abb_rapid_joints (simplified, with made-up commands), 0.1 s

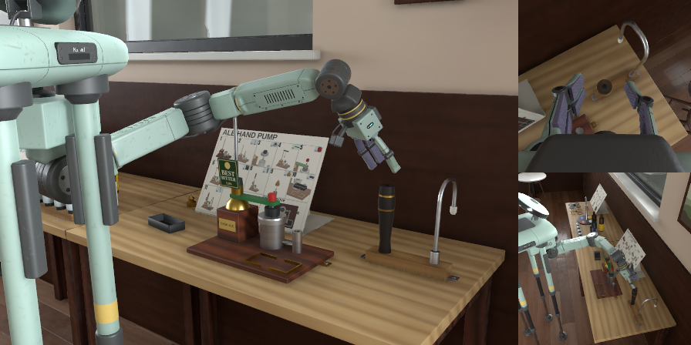R joints 35 106 82 72 103 80 130, 481 -687 256, 30 -49 -82, -85 -52 0, 68. Torso joints 609. Base. Camera -782 -620 522, 96 18 -23, 18 -98 -2
MoveAbsJ [34.8,106.1,81.9,71.5,103.4,79.8,129.9], v10, fine, tool0;
g_MoveTo 68.2;
Set_torso [608.9];
Set_base [0.0,0.0,0.0];

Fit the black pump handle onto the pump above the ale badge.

MoveAbsJ [34.8,105.6,82.4,71.9,103.8,79.2,129.5], v30, fine, tool0;
Set_base [-0.2,-0.1,0.0];
